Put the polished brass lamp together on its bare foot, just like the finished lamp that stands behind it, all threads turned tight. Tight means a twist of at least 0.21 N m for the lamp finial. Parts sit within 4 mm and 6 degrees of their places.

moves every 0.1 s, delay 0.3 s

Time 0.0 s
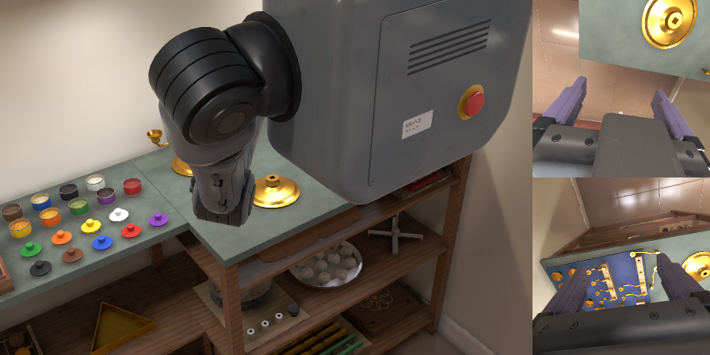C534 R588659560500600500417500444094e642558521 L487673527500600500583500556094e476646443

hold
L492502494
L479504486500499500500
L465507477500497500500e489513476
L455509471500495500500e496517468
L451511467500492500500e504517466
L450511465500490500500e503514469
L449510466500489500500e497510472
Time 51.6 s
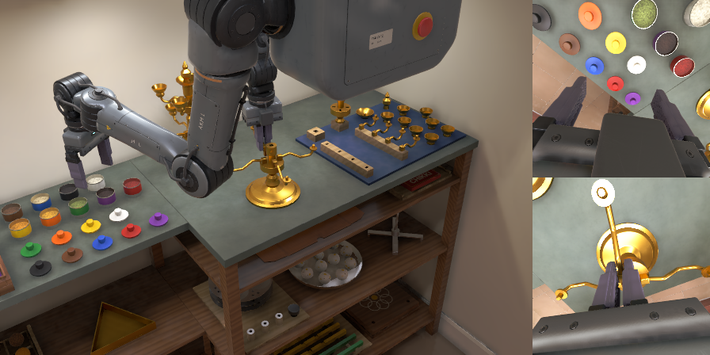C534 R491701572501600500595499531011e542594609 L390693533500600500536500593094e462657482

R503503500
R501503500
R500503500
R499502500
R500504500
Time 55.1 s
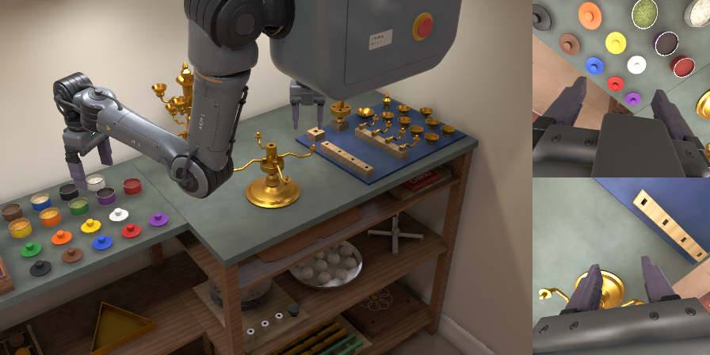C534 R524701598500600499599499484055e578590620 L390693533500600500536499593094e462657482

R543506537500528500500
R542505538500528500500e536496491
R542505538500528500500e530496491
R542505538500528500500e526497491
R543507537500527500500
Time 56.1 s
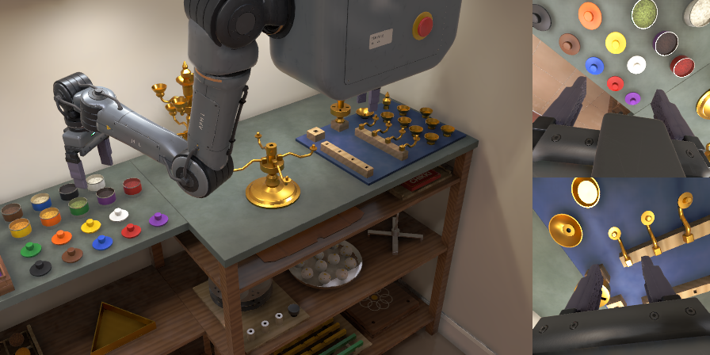C534 R572707640500600500533500406055e619588612 L390693533500600500536499593094e462657482

R522522520501506500500
R513521511
R505516505e490508503
R501508502
hold
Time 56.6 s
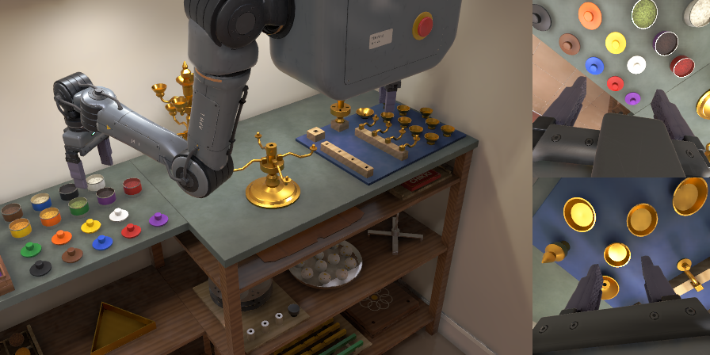C534 R589717655500600500510500400055e618594611 L390693533500600500536500593094e462657482

hold
hold
R500508499
R501515500
R501516499
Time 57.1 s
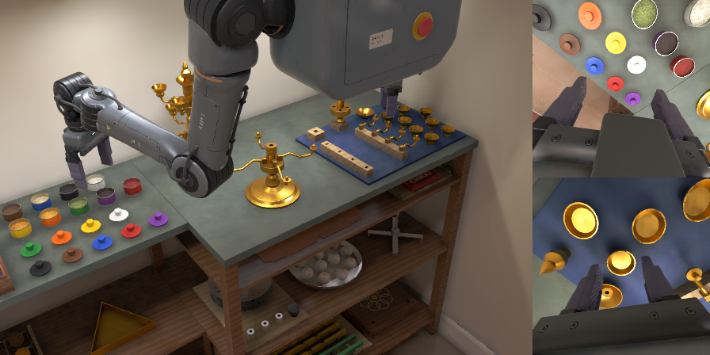C534 R589721655500600500510500401055e616596612 L390693533500600500536500593094e462657482

R500512500
R500507500
hold
hold
R501500500500500500460
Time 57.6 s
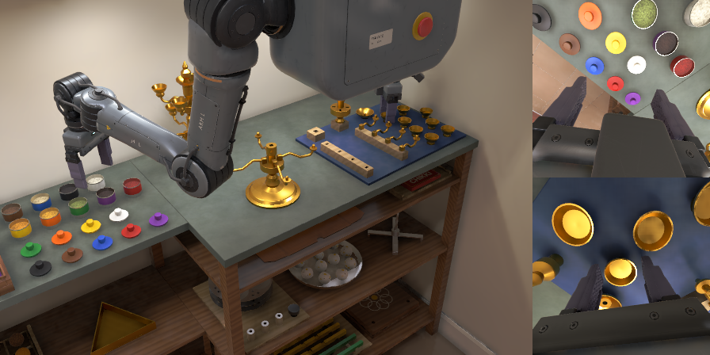C534 R589727655500600500510500401055e613600612 L390693533500600500536500593094e462657482

R500500500500500500460
R500500500500500500460
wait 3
R500500500500500500460
R500500500500500500490
R500500500500500500490
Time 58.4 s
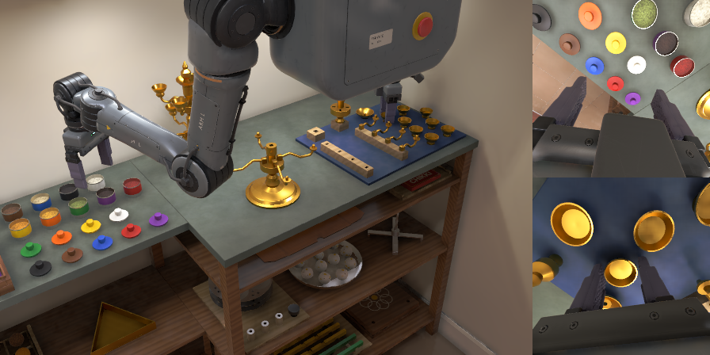C534 R590727655500600500510500401041e612600612 L390693533500600500536500593094e462657482

R500500500500500500490
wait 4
R499487499
R498475497
R493468492500497500500
R486467483499494500500
R479470474499490500500
R474473467500486501500e514483496
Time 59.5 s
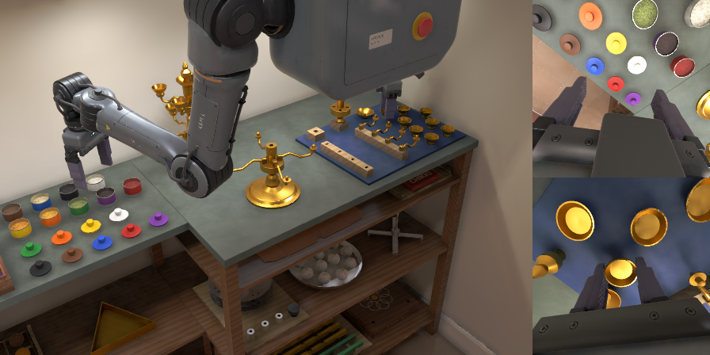C534 R589722655500600501510501401040e616597612 L390693533500600500536500593094e462657482

R469478460500481501500e508487498
R467481457499478501500e503491500
R465485455499477500500e496495503
R465488455500477501500e491498505
R464489454500477501500
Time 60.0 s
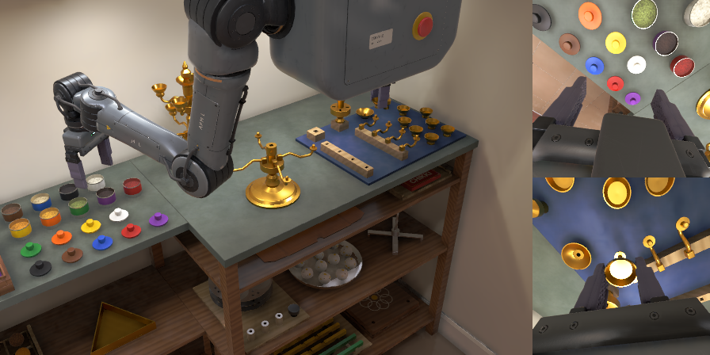C534 R577706639499600501533501405040e624587609 L390693533500600500536499593094e462657482

R464489454499477501500
R465490454499477501500
R465490454500477501500
R465490455500478501500e462503512
R464490455500478501500e455503512
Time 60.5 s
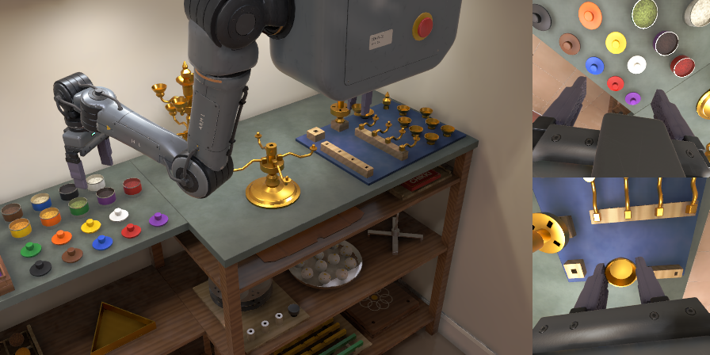C534 R558699614498600500570501429040e619586613 L390693533500600500536500593094e462657482

R464491455500479501500e450505510
R465493454500481501500e446507507
R466495457500486500500e444508504
R470498461500491500500e447510499
R478504472e462511497
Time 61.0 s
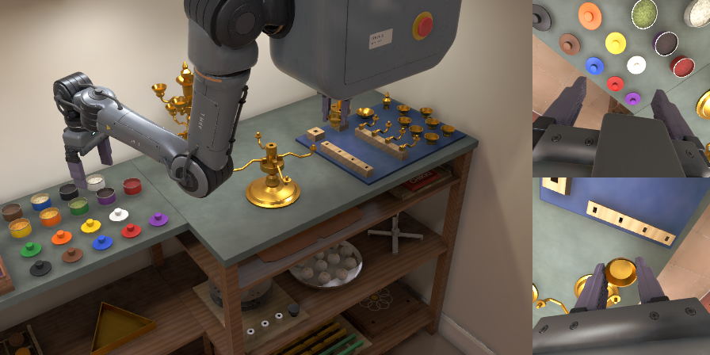C534 R538694589497600499593503464040e598588619 L390693533500600500536500593094e462657482

R487508483e478510497
R494505492
R498501498
hold
hold
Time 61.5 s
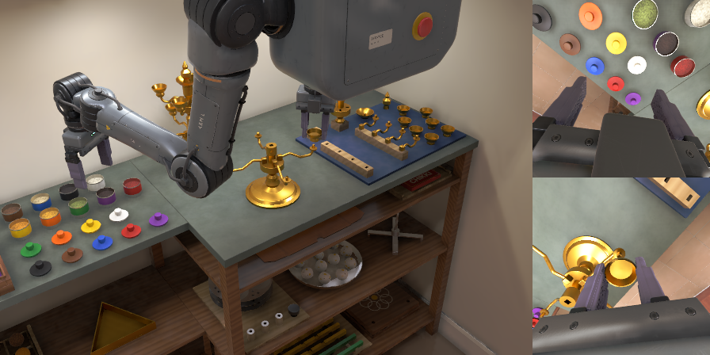C534 R524694571497600499598503479040e574594619 L390693533500600500536500593094e462657482

R500500501
R500502502501500500500
R501503504502500501500
R501504504502500501500
R502504504502500501500
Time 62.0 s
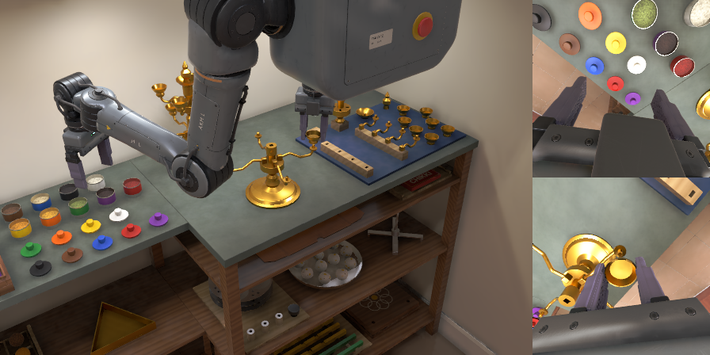C534 R523695571497600499598503478040e573594619 L390693533500600500536500593094e462657482

R501504504
R501504503
R501504501
R500503500
R500503500
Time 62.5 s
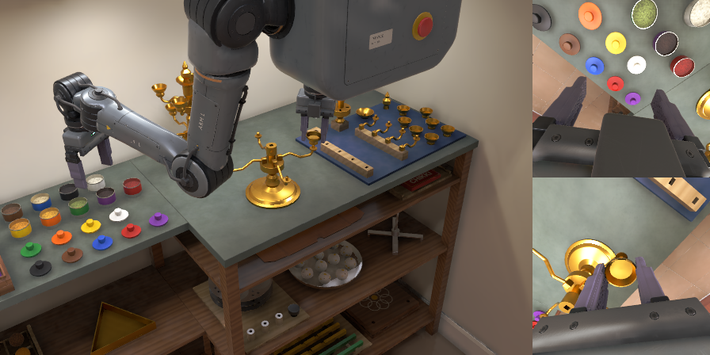C534 R524697573495600502598505479040e574595619 L390693533500600500536500593094e462657482

R500503500
R500503500
R499504500
R499505500
R500504500
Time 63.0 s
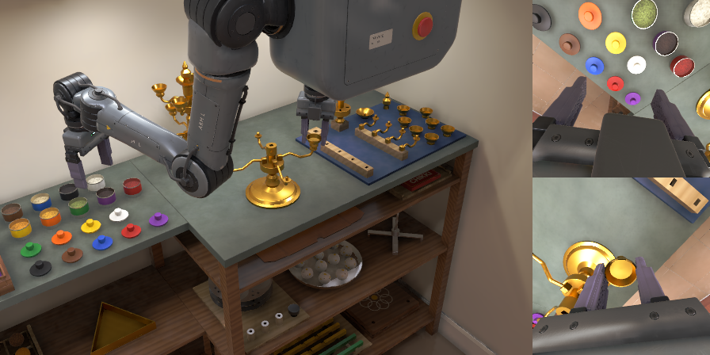C534 R524699573495600502598505479040e575596618 L390693533500600500536500593094e462657482

R500502500
hold
hold
R500500500501500500513
hold
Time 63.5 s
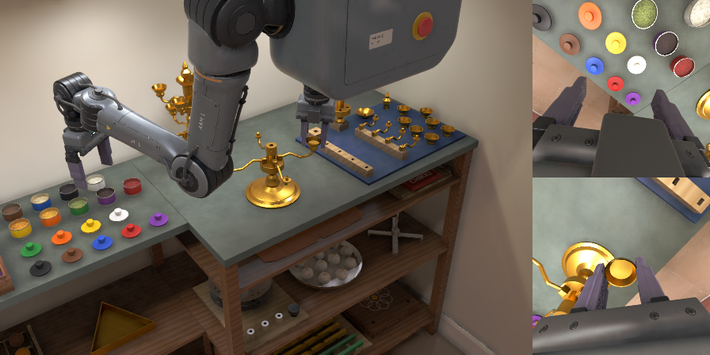C534 R524701573495600502598505479040e575597618 L390693533500600500536500593094e462657482

R500500500500500500500
hold
hold
hold
R500496500
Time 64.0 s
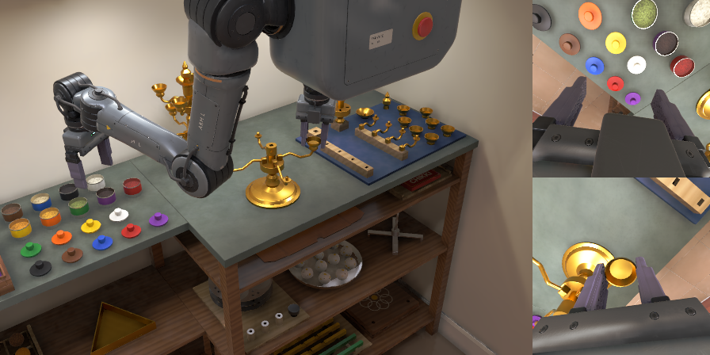C534 R524701573495600503598505479048e574598618 L390693533500600500536500593094e462657482

R501489500
R505486503
R511486509
R521491518500501499503
R532499529501501499500e543487502
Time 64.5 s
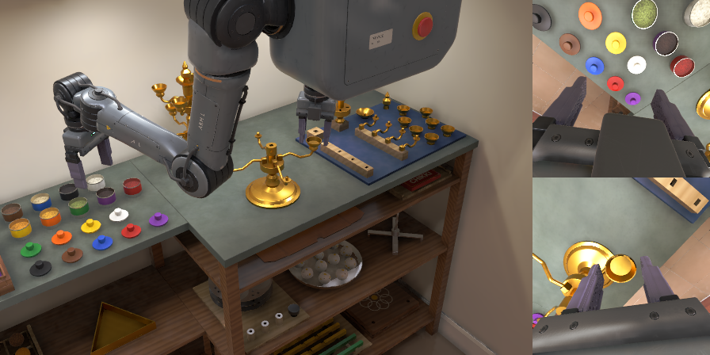C534 R524698573495600502598505479053e575596618 L390693533500600500536500593094e462657482

R540505536502502499500e551488498
R542509539503503498500
R541511539504504497500
R541511539505504497500
R542512539505504497500
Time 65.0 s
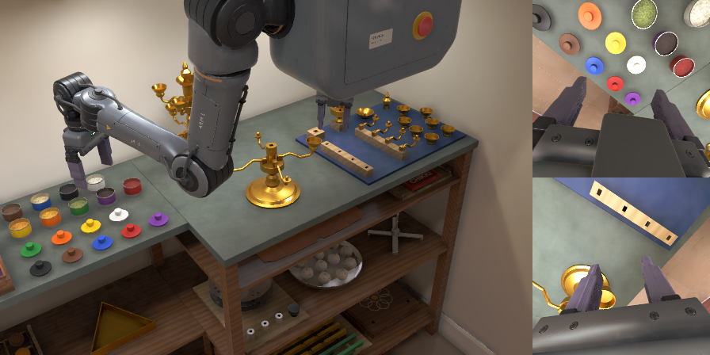C534 R540696587497600505597504476056e593590619 L390693533500600500536499593094e462657482

R542513539504504498500
R541512539504504498500
R541512539505505497500
R541513538505505498500
R541513538505504498500
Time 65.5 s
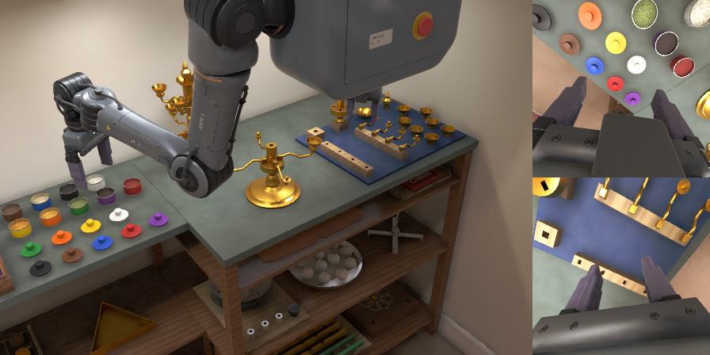C534 R563703609503599513595501469056e617588613 L390693533500600500536499593094e462657482

R542513539505504498500
R540514538504504498500e515504489
R538516536503503498500
R535517533503502499500
R527516527
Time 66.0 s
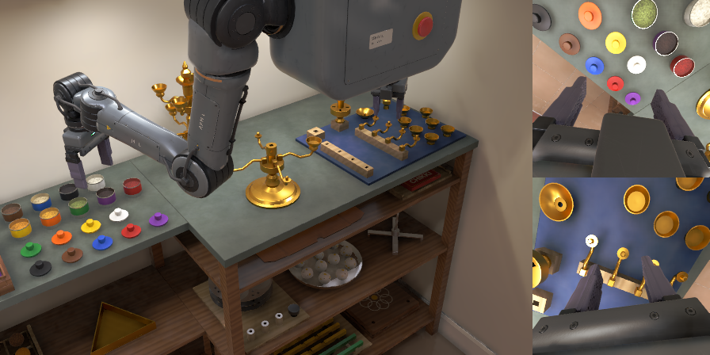C534 R586710630508597521592500461056e630587606 L390693533500600500536499593094e462657482

R517515517
R508511508
R502505503
hold
hold
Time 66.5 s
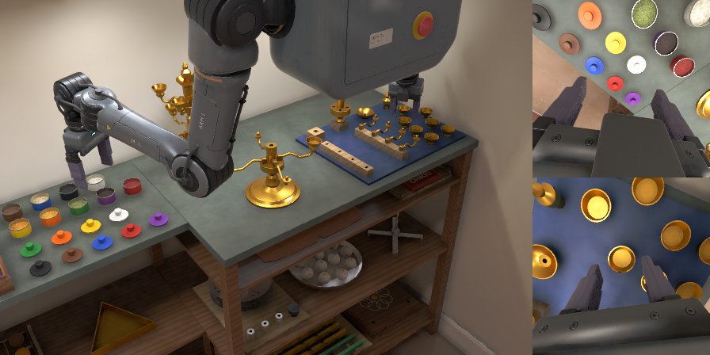C534 R601719644510597523591500459056e632590604 L390693533500600500536500593094e462657482

hold
hold
R501509502
R502517503
R502518503
R501514503
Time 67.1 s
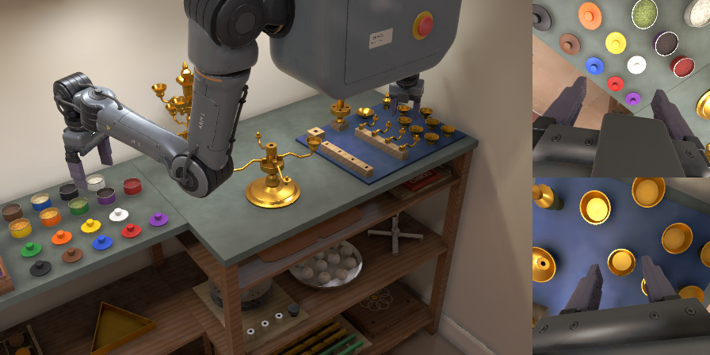C534 R601720645510597523591500459056e631591604 L390693533500600500536500593094e462657482

R501507503
R500502501
hold
R500500500501500499460
R500500500501500499460
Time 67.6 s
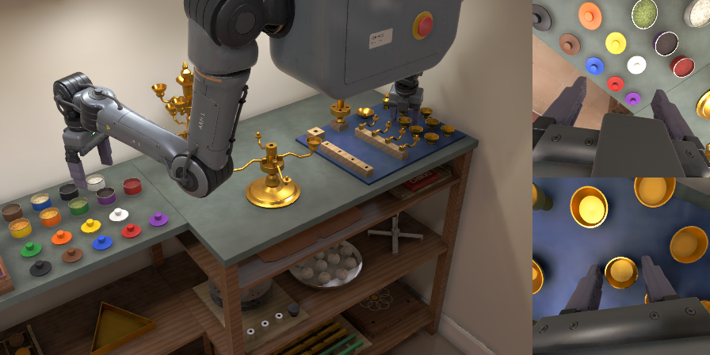C534 R602727646510597523591500459056e627596606 L390693533500600500536500593094e462657482

R500500500500500500460
hold
R500499500500500500460
R500499500500500500490
R500500500500500500490
